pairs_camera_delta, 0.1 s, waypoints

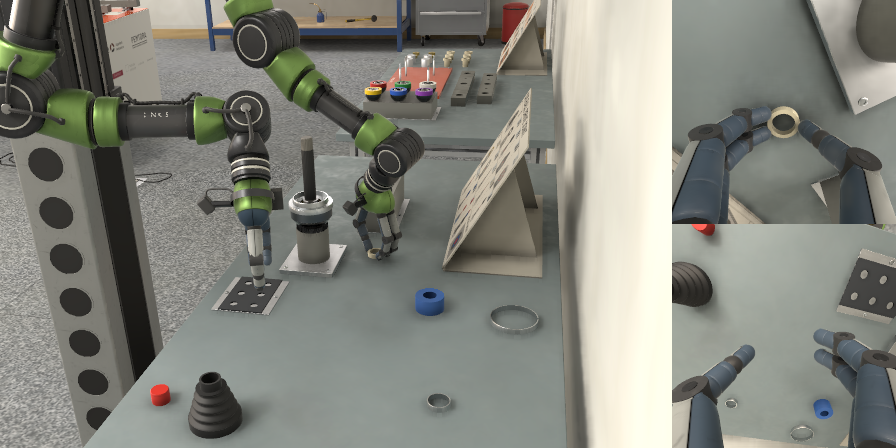R -122 71 1195, 5 91 41, -8 -41 91, 61, tips 0 -39 146, 12 38 146, -12 39 146. L 83 49 1542, 4 91 41, -64 -29 71, 27, tips 0 23 145, 12 -21 146, -12 -20 146. Base. Camera 706, -5 -91 -41

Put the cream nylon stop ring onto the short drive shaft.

R: position x=-1 y=+0 z=+0 rotation rx=+0.0 ry=+0.0 rz=-0.1 grip=+1 thumb thumb_x=+0 thumb_y=+1 thumb_z=+0 index index_x=+0 index_y=+0 index_z=+0 middle middle_x=+0 middle_y=+0 middle_z=+0 | L: position x=+1 y=-42 z=-33 rotation rx=+0.2 ry=+12.5 rz=+4.2 grip=-15 thumb thumb_x=+0 thumb_y=-5 thumb_z=-1 index index_x=+0 index_y=+3 index_z=+0 middle middle_x=+0 middle_y=+2 middle_z=+0 | base forward=+1 left=+0 turn_left=+0.0
